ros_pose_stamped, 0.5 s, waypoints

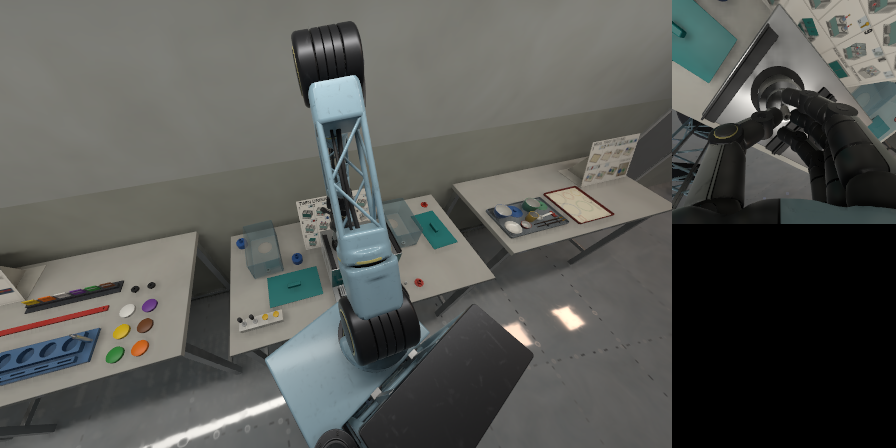R 480 -264 295, 8 -16 -98, 28 -94 18, 8, tips 0 -14 175, 30 5 176, 0 17 178, -30 1 176. Base. Camera 0 156 1159, 49 -39 -78, -62 -79 0
pose: {position: {x: 0.4803, y: -0.2641, z: 0.2954}, orientation: {x: 0.985, y: 0.146, z: 0.028, w: 0.086}}
gripper: {position: 0.0076}
thumb: {thumb_x: 0.0000, thumb_y: -0.0135, thumb_z: 0.1749}
index: {index_x: 0.0303, index_y: 0.0047, index_z: 0.1761}
middle: {middle_x: 0.0000, middle_y: 0.0174, middle_z: 0.1781}
ring: {ring_x: -0.0303, ring_y: 0.0011, ring_z: 0.1762}
base: {forward: 0.0000, left: 0.0000, turn_left: 0.000}

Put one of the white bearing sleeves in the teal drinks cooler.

pose: {position: {x: 0.4795, y: -0.2640, z: 0.2784}, orientation: {x: 0.985, y: 0.146, z: 0.029, w: 0.086}}
gripper: {position: 0.0000}
thumb: {thumb_x: 0.0000, thumb_y: -0.0077, thumb_z: 0.1722}
index: {index_x: 0.0303, index_y: 0.0053, index_z: 0.1761}
middle: {middle_x: 0.0000, middle_y: 0.0079, middle_z: 0.1751}
ring: {ring_x: -0.0303, ring_y: 0.0005, ring_z: 0.1754}
